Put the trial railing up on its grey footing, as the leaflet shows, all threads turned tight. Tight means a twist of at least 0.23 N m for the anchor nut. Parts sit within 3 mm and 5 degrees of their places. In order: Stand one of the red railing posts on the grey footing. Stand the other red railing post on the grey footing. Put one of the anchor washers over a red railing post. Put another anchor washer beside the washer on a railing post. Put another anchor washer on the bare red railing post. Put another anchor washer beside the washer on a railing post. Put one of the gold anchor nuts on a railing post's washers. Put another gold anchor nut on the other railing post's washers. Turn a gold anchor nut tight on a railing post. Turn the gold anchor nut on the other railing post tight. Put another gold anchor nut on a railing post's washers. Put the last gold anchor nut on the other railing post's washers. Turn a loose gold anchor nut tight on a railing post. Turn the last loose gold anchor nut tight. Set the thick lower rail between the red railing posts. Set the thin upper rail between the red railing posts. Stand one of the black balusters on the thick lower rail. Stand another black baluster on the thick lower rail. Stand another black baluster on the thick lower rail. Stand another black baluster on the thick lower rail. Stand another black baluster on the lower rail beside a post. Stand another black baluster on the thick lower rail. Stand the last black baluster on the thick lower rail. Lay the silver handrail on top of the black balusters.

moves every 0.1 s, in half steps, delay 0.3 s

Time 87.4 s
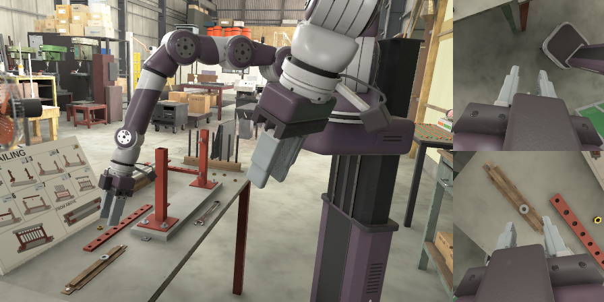C515 R427610452480596481432500574045e470498477 L517542356476594525571500570032e552445391

R501520496
R500504500
hold
hold
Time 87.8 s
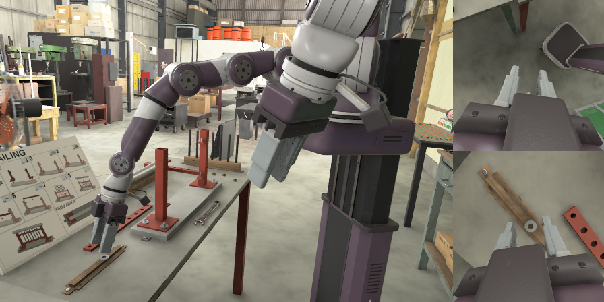C515 R424627444479596481432500573045e473516475 L517542356475594525571500570032e552445391

hold
hold
R502498504
hold
hold
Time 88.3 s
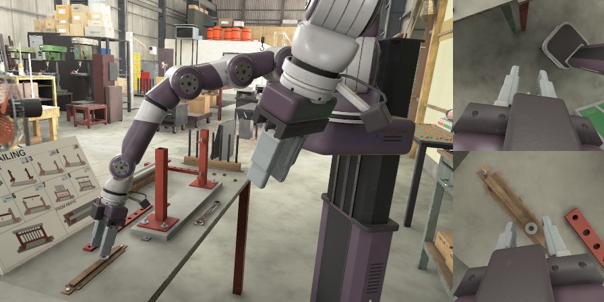C515 R424627444478596480432499573045e473517475 L517542356476594525571500570032e552445391

R501498503
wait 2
R504510505498498499500
R504522508
R503522507
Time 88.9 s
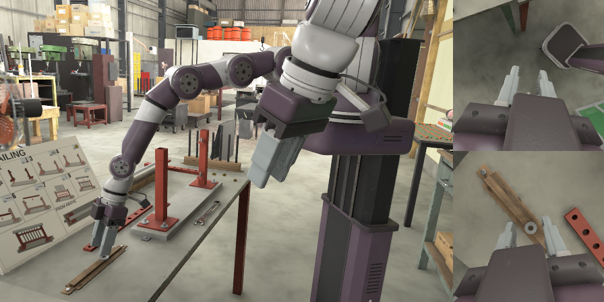C515 R423627444478596480432499573045e473517475 L517542356476594525571500570032e552445391

R502518504500500500500
R502512501
R502508501
hold
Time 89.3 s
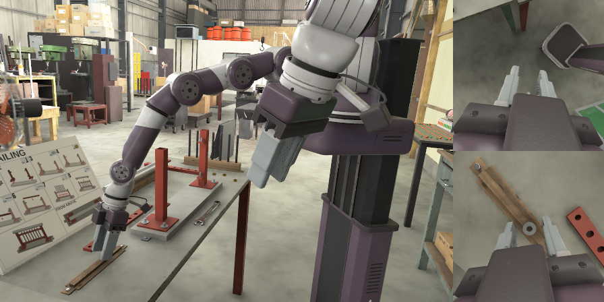C515 R424632445479596480431500573045e473521476 L517542356476594525571500570032e552445391

hold
R501498503500500500460
R502498504500500500460
R503498502500500500472
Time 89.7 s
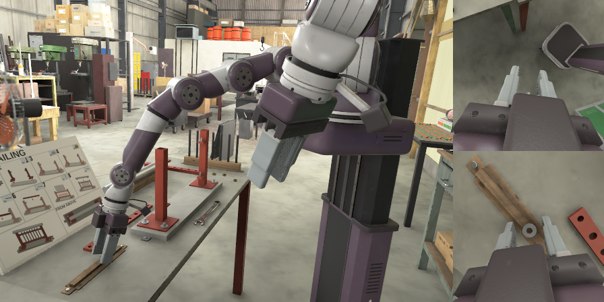C515 R424634445479596480431500573045e474524477 L517542356476594525571500570032e552445391

R502498501
hold
hold
R502466501
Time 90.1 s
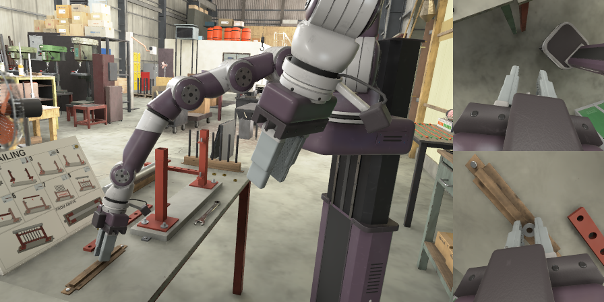C515 R424634445479596480431500573021e474524477 L517542356476594525571500570032e552445391

R502432501
R501402503
R501382503
R501370503
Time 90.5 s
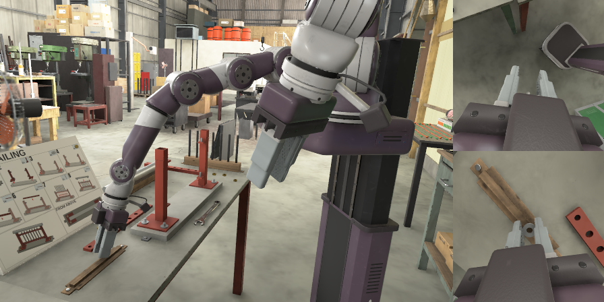C515 R424631445479596480431500573021e473521476 L517542356476594525571500570032e552445391

R503372502
R502382501
R501398503
R501426503
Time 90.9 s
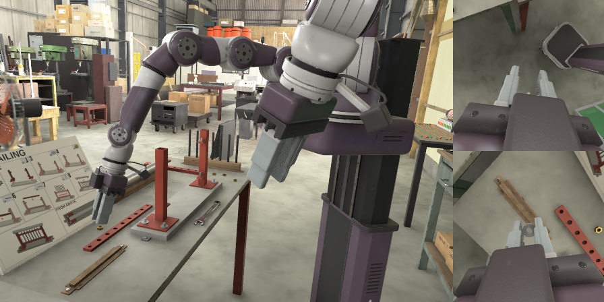C515 R424603445479596480431500573021e471495475 L517542356476594525571500570032e552445391

R501452503
R501476503
hold
hold
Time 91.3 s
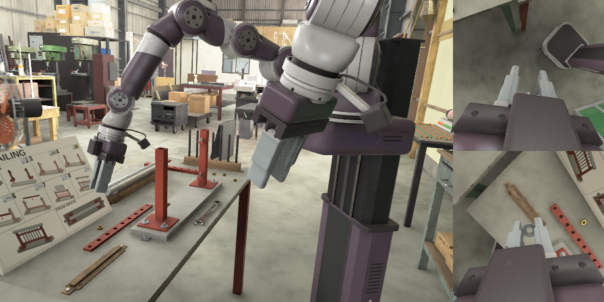C515 R424585445479596480431500573021e474476477 L517542356476594525571500570032e552445391

B500500499
B500496492
B499489480
B498482466
R501498510 B497475452
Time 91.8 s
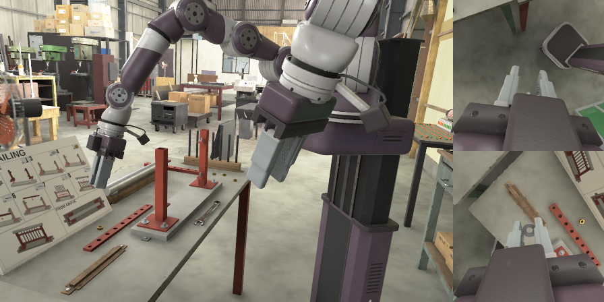C515 R424582445479596480431500573021e475474477 L517542356476594525571500570032e552445391

B496469441
B495465434
B495464430
B495464430
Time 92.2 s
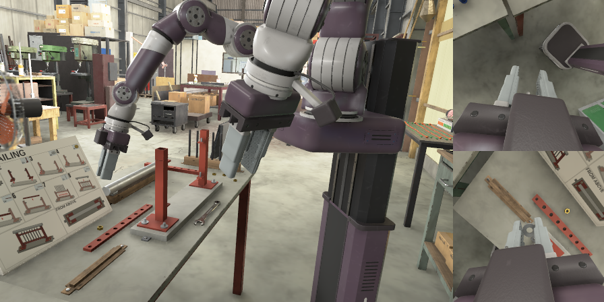C515 R421582467477596483439500579021e475474494 L505543368478594528578500563032e543444401

B495464432
B495466436
B496471444
B497477456
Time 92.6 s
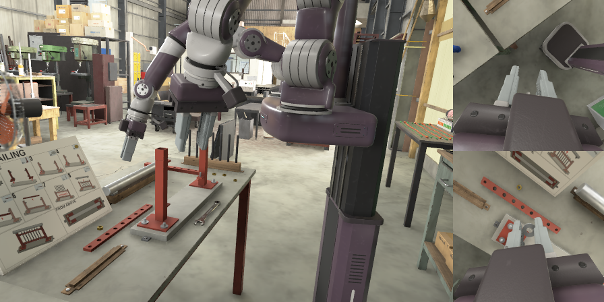C515 R423582514474596487457501590021e482474529 L485542401485594531589500545032e528445423

B498484469
B499492483
hold
hold
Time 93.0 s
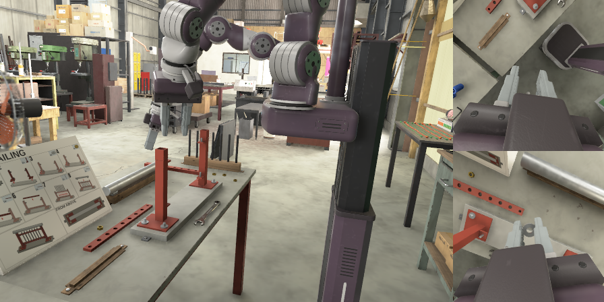C515 R432582552472596491473501596021e492474556 L473542429490594533596500529032e520445444

hold
hold
hold
R518484527501484498500
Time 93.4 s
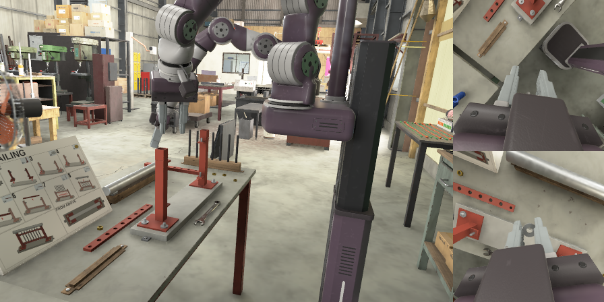C515 R435582557472596493476500597021e495474560 L472542434491594534597500526032e519445447

R535470552503466495500
R551458575504452493500
R561452592504440493500
R566460602504434493500
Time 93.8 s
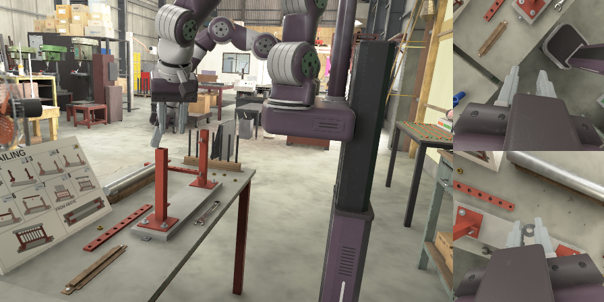C515 R435581559473596492471500596021e495473561 L472542433491594534597500526032e519445447

R570476607502430494500
R572502608501428496500
R570528604499430497500
R565552597498436499500
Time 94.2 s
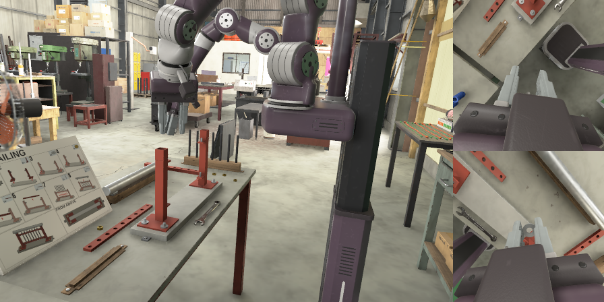C515 R448572578482597485434499575021e501464575 L472542433491594534597500526032e519445447

R561570589496442499500
R557584577494446501500
R555596561495448504500
R545606526497460505500
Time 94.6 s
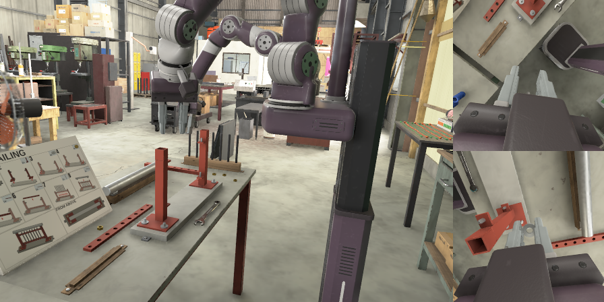C515 R462578600493597477405501531021e505470592 L472542433491594534597500526032e519445447

R533612491498476503500
R519604467499488502500
R511590459502496501500
R506564470
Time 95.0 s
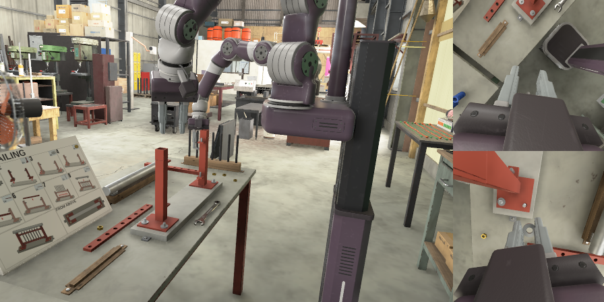C515 R473598612501596470400500494021e506489604 L472542434491594534597500526032e519445447

R504542483
R503520492
R504506498
hold
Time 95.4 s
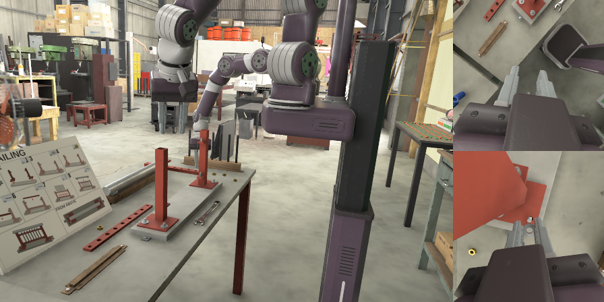C515 R475618606503595470401500489021e504505602 L472542433491594534597500526032e519445447

hold
hold
R501502498
R502506497
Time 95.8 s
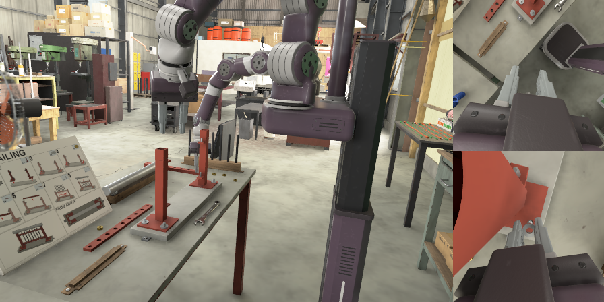C515 R476621605502596471401499489021e504507602 L472542434491594534597500526032e519445447

R502508497
R501510498
R501510498
R501510498
R501508498500500500500
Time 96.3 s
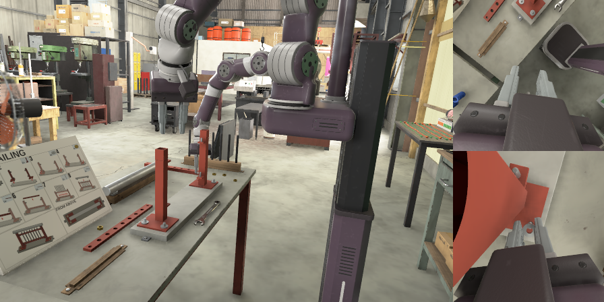C515 R476622604503596471401499489021e504509602 L472542434491594534597500526032e519445447

R503508499
R503510499
R503510499
R502508501
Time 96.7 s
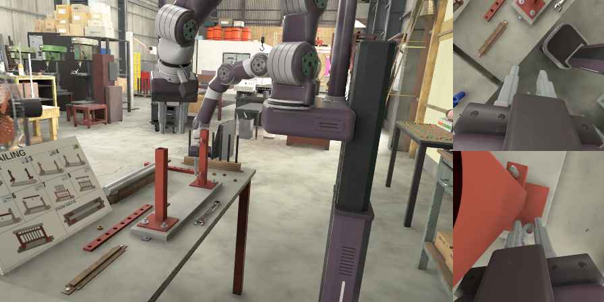C515 R475625604503596471401499489021e504512601 L472542434491594534597500526032e519445447

R503510499
R503510499
R500508500
R501508498
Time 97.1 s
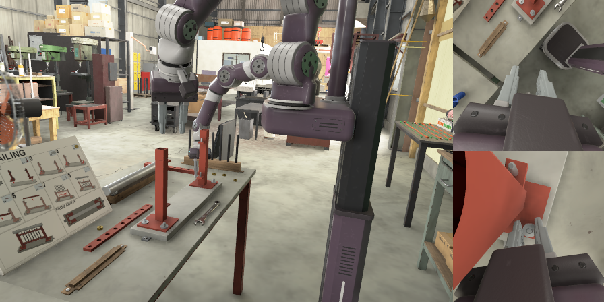C515 R476627604503595470401499489021e505514601 L472542434491594534597500526032e519445447

R503508499
R503498499
hold
hold
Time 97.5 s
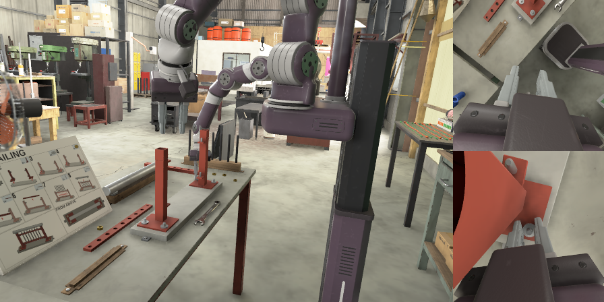C515 R476630604503595470401500489021e505517601 L472542434491594534597500526032e519445447

hold
hold
hold
R502498501500500500511
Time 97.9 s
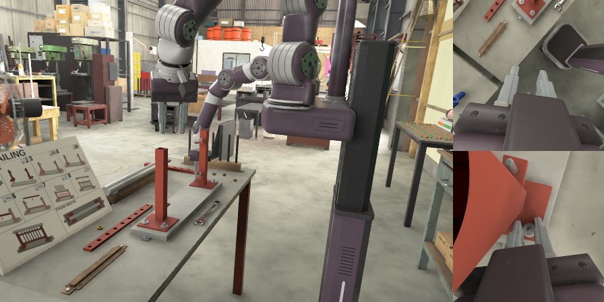C515 R476630604503596471401500489021e505517601 L472542434491594534597500526032e519445447

hold
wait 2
R508470503500502500500 L487516513498494499508
R516436506500508500500 L469536528498488499500
R530412513500516500500 L455556542497482498500
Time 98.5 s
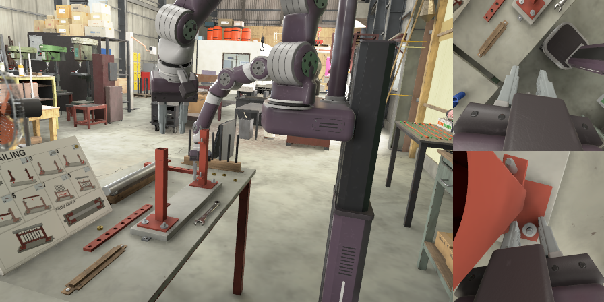C515 R476630604503596471401500489032e505517601 L472542433491594534597500526032e519445447

R548396518500524500500 L444570552497476498500
R561390524501530498500 L438576557497472498500
R567394526501532498500e524436511 L438576557496472499500e421532510
R569396527498534499500 L438576557496472499500
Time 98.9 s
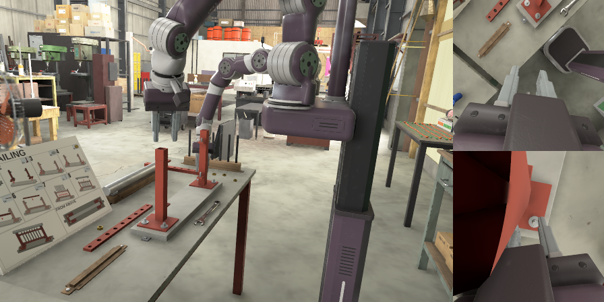C515 R479618606500596471400499496032e506502604 L465550439490594531594499534032e513448447

R572392526499536502500 L435578558496472499500
R572396526498534499500 L435576558497472501500
R572396526497534498500 L435574558498472503500
R569398527496534499500 L436574556498474503500
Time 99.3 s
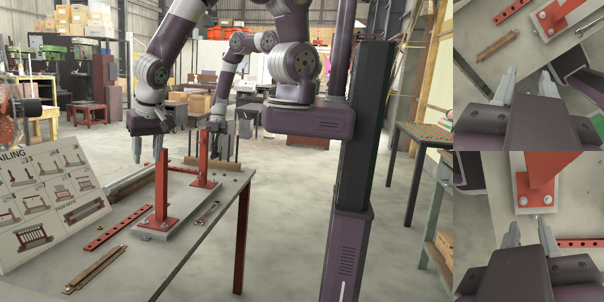C515 R493595611493596473402498521032e517477608 L451568452487596526585497553040e497457450

R569396527496534499500 L436576556497474501500
R572394526496534499500 L435578558499472502500
R570400525493534500500 L435574558498472503500
R564408523493530500500 L433574556498472503500
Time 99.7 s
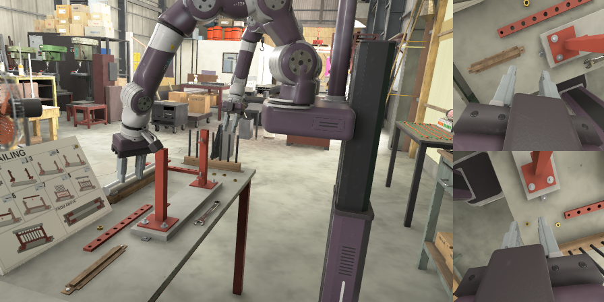C515 R508572617484595475411498546032e534455608 L436585464483596521573498569040e484472457

R554420519494526498500 L433576556499472504500
R539442514496518499500 L436578556499474504500
R526462508496512499500 L440578554499474504500
R515482503 L448572545499478504500
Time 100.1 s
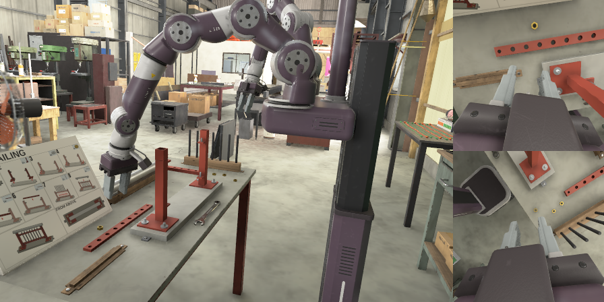C515 R523550623477594477426498567032e552439601 L422602477480597516557499582040e472489468

R506492502e500490507 L459566535499484504500e501560517
R503496499500500500500 L477550520502490504500
L491540513
L498520503501498503500
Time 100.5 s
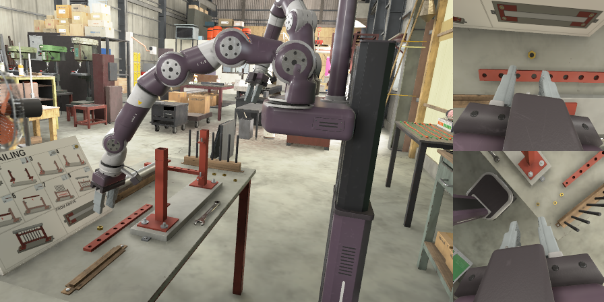C515 R528542625474594477433500575032e557435597 L408620489476597511541500591040e467512476

L500504500
hold
hold
hold
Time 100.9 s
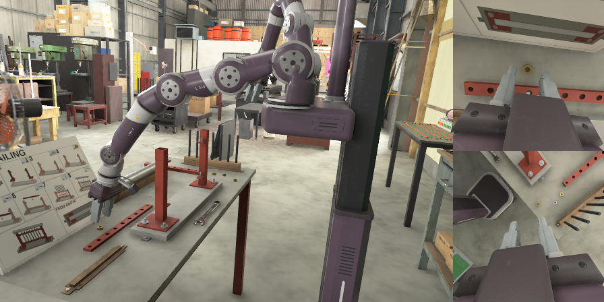C515 R529541625474594477434500575032e557434598 L405628492475596510536500593040e467522478

hold
R501498496 L501498496
hold
hold
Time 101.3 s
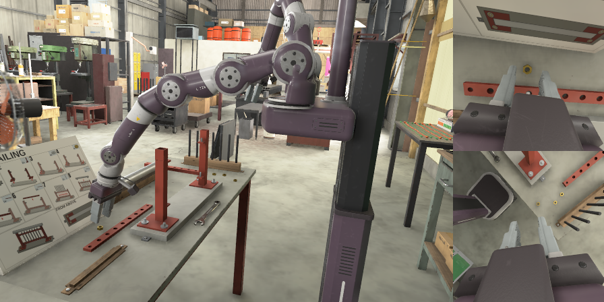C515 R529541625474594477433500575032e557434598 L405628492475596510536500593040e467523479

hold
L500514500499494502500
L497528501501488503500
L497530501502490501500
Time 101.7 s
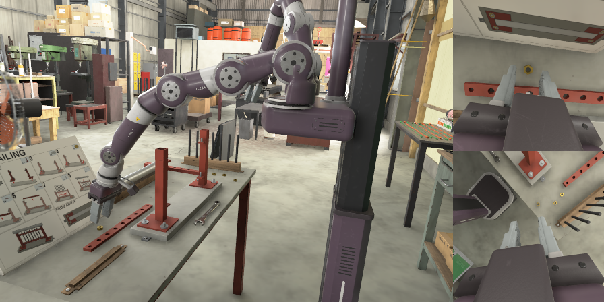C515 R528541625474594477433500575032e557434598 L405628492474596510536500593040e467523478

L500526500
L501518498499498502500
L501510498
L503504499
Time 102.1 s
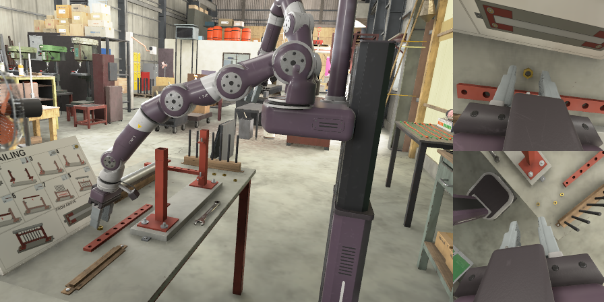C515 R528541625474594477433500575032e557434598 L404633492474596509531500595040e470531479

hold
hold
L501498498502500501460
hold
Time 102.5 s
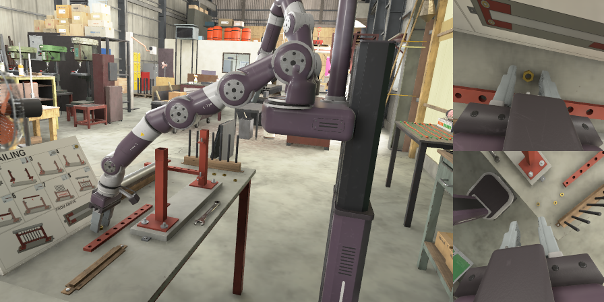C515 R528541625474594477433500575032e557434598 L404636492473596508530501595040e473537478

L502498497500500500500
hold
hold
hold
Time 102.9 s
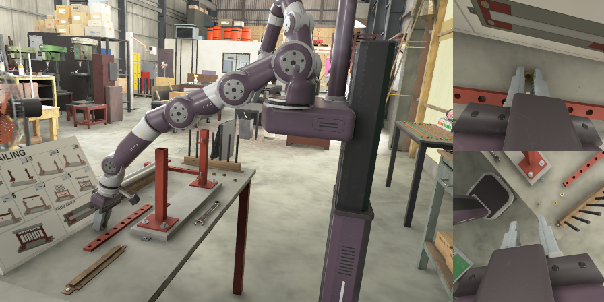C515 R528541625474594477433500575032e557434598 L404636492473596508530500595016e473537478

R491522503501506498508 L510476492498514499500
R478550512501512498500 L524456482496530495500
R466574518502518497500 L540454469494548491500
R457594524502524497500 L551462460492566490500
R454600525502526497500 L555470457492572490500
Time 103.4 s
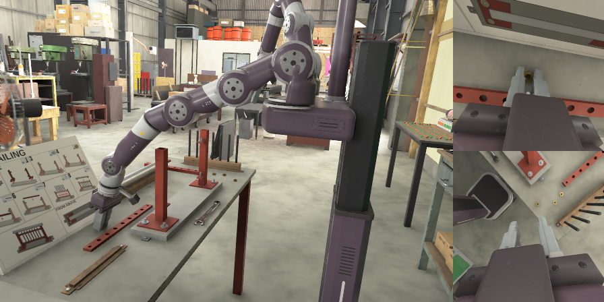C515 R527543625474594477435501576040e556435599 L405635491473596509534501594016e471532478

R454602525505526496500 L556478463494574491500
R454602525504526498500 L557480476498576492500
R454600525504528498500 L557480490500576493500
R452602528506528499500 L556480506502576494500
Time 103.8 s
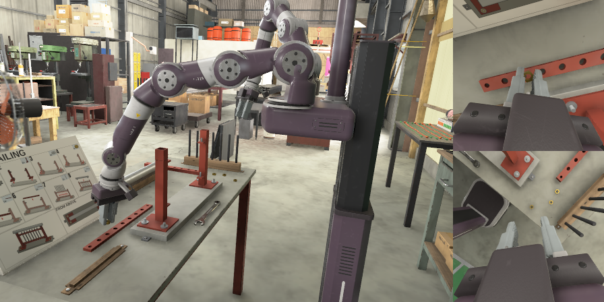C515 R518563631474595481448503585040e547448611 L414627484483598513572503570016e465514473

R452602528504528501500 L553478521505576496500
R452602528504526501500 L553478536508576496500
R455600528503526499500 L552480544509572497500
R456600526504526501500 L545488544511564498500
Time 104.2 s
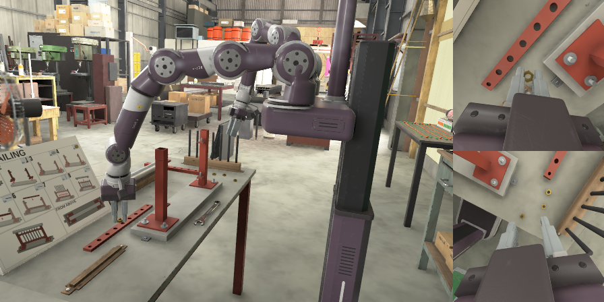C515 R507586637474596488466502594040e536468620 L426623481496598517598500519016e464506470

R456600526504526501500 L539494538513556499500
R463590519503520502500 L530502527510542499500
R471574514503516502500 L518510517507526500500
R484552509503510502500 L508508506
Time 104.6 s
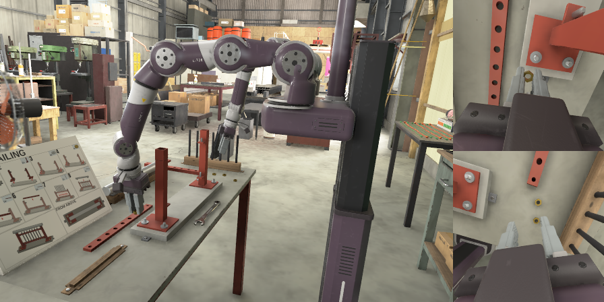C515 R497609643473596495485501599040e528491623 L437619490509597521594499466016e464502474

R492536504 L504502501501502498500
R497516501502502501500
R500504500502502501500
hold
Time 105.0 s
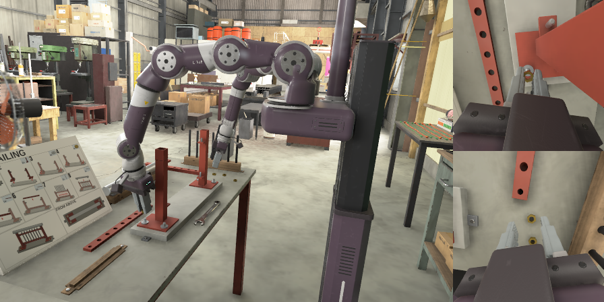C515 R491625647473596498496501600040e525509622 L441621495514596524585501447016e464504476

hold
R503512499
R503526499
R502526501
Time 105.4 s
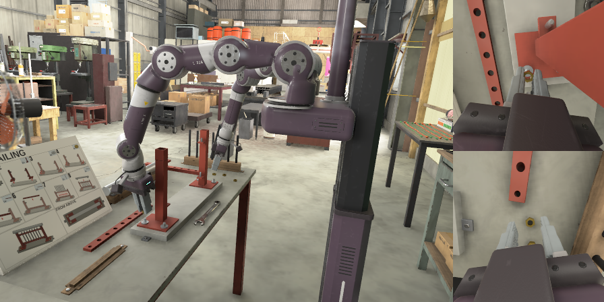C515 R490629647473596499498500600040e525512622 L441621495515596524584500446016e464504476

R501520498
R502514497
R501506498
R501500498
